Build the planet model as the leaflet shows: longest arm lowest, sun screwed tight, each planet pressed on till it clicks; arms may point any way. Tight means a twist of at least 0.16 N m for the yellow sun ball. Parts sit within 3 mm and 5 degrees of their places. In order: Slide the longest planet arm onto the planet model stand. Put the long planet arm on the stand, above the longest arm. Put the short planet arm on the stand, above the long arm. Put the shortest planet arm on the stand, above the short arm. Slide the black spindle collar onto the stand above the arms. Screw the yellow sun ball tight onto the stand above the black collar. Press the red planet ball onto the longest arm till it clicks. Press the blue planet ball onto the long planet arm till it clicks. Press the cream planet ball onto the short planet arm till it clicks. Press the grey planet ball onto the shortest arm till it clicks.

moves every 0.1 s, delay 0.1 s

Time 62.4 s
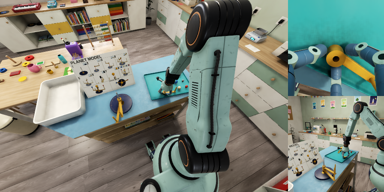C559 R541666361499599512594497533032t500476646i521512647m479512647e541525315

Rt500505500i495498500m505497500
Rt500501500i499499500m502498499
Rt500512495i485491492m516490491
Rt500523487i472483480m529483479
Rt500531480i464479470m537479469
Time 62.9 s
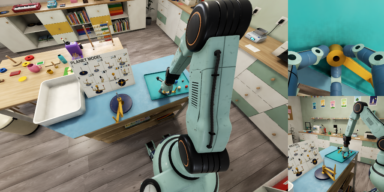C559 R541666361499599512594497533024t500480647i517510646m483510647e541525315

R498496499m536479470
R495490498t500526484i468481475m534480474
R487486496500501500500t500520489i474484483m527483481
R476483493500503500500m527484482
R465480490500504500500i475485483
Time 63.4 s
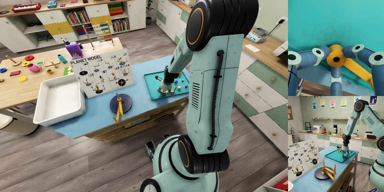C559 R537662360499599512595497532022t500481646i517510646m483510646e540523312

R459477489500505500500
R455475487499505500500
R454475487499505500500t500523487i471483480m530482478
R453475488500506500500t500526485i468481476m533480474
R454475487500506500500t500528482i466480472m536479470
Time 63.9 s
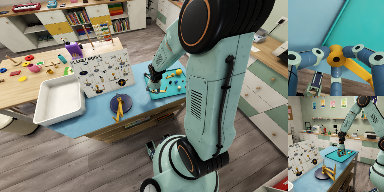C559 R513649353501599512597496523022t500481646i517510646m483510646e531515300

R454474487500505501500
R454474488500505501500
R454475488499506500500t500528483
R454476487499506500500
R454475487500505501500
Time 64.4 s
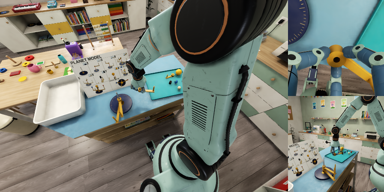C559 R488634346503599512599496513022t500482645i516510645m483510646e525511290

R454475487500505501500
R455475488500505501500
R456476488499505501500
R459478489499504500500
R465481490500504500500t500525486i469481476m533480474
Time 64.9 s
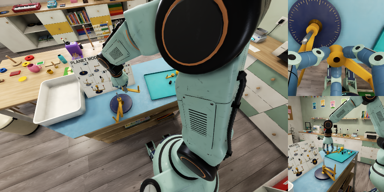C559 R463621339503599512600497503022t500482645i516510645m483510646e519511285

R473486493500503501500t500524486i470481477m533481475
R482490495500502501500t500519490i475484483m528484481
R489494497
R495498499
R499500500
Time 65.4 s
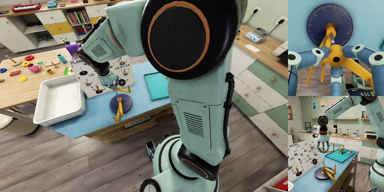C559 R452615335503599512600497499022t500481645i517510646m483510646e514512284

hold
hold
R500508500497500500500
R500515500495500500500
R500519501496500500500
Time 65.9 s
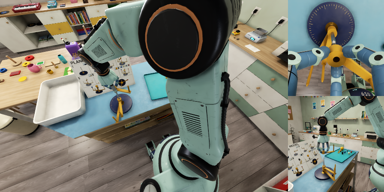C559 R452617335503600509600497499023t500481645i517510646m483510646e513513285

R500519501497500500500
R500516500498500500500
R500512500
R500511500
R501511500
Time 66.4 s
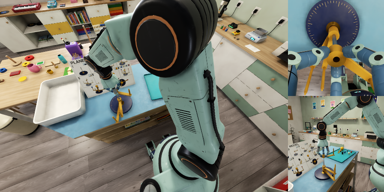C559 R452626335503600505600497499023t500481645i517510646m483510646e510516288

R500514500
R500517500
R500523500
R500528500
R500529500
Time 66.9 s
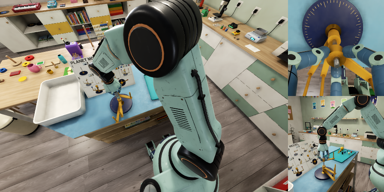C559 R452636335503600505600497499023t500481645i517510646m483510646e507519291

R500525500t500521489i473484482m529483480
R500518500t500520489i475485483m527484481
R500512500
R500505500
hold
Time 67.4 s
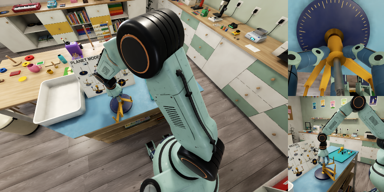C559 R452647335503600505600497499023t500481645i517510646m483510646e502524295

Rt500520490
R500501500
Rt500515493i480488489m521488487
Rt500505498i493496497m508496497
Rt500499500i501500500m499501500
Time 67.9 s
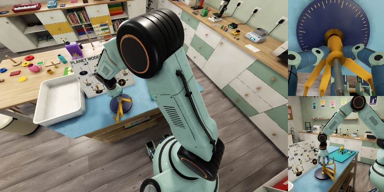C559 R452647335503600506600497499023t500480646i517510646m483510646e502524295

Rt500497500i502502500m497502500
Rt500496500i504502500m496502500
Rt500492500i507504500m493504500
Rt500494500
Rm496502500
Rt500499501
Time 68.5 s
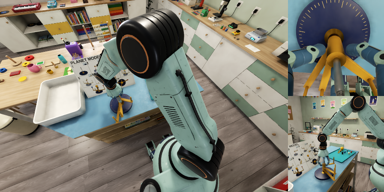C559 R452647335503600505600497499039t500472646i524514646m476514647e502524295

R500499500
R500498500
R500492500
R500483500500499500500
R500473500
